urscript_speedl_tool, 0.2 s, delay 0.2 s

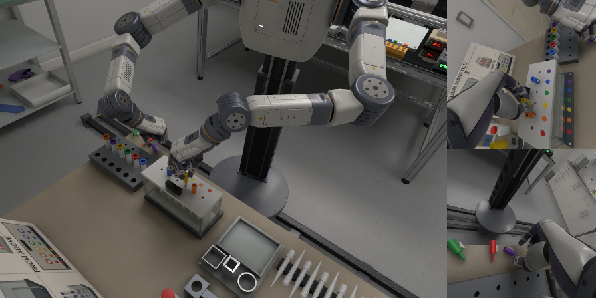R -169 748 758, 1 100 0, 91 -1 41, 13, tips 15 27 125, 15 66 125, 6 44 75, -10 41 66, -21 39 59. L -44 618 520, 0 99 -17, 100 0 3, 5, tips 15 -36 124, 25 -55 126, 6 -56 125, -10 -43 56, -22 -42 51. Camera 1593, 6 71 70, 100 -9 0

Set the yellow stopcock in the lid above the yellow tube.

speedl(in_tool([0.000, 0.000, 0.000, 0.00, 0.00, 0.00]), a=5) # right
rq_move(221) # right
set_thumb([0.000, 0.000, 0.000]) # right
set_index([0.000, 0.000, 0.000]) # right
set_middle([0.000, 0.000, 0.000]) # right
set_ring([0.000, 0.000, 0.000]) # right
set_little([0.000, 0.000, 0.000]) # right
speedl(in_tool([-0.006, 0.002, 0.003, 0.16, 0.33, 0.34]), a=5) # left
rq_move(255) # left
set_thumb([0.000, 0.000, 0.000]) # left
set_index([0.000, 0.000, 0.000]) # left
set_middle([0.000, 0.000, 0.000]) # left
set_ring([0.000, 0.000, 0.000]) # left
set_little([0.000, 0.000, 0.000]) # left
